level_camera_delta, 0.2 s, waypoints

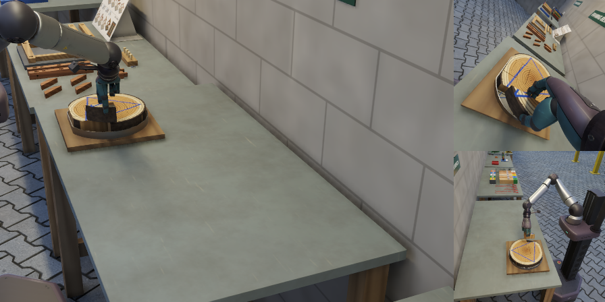R -385 762 1895, 0 100 1, -27 -1 96, 38, tips 15 19 124, 23 72 125, 6 73 125, -10 43 56, -22 42 51. Base. Camera 892, 0 44 90, 100 -1 0

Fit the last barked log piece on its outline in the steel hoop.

R472501505501491501485t502525494i499488497m500487495r500500500l500500500
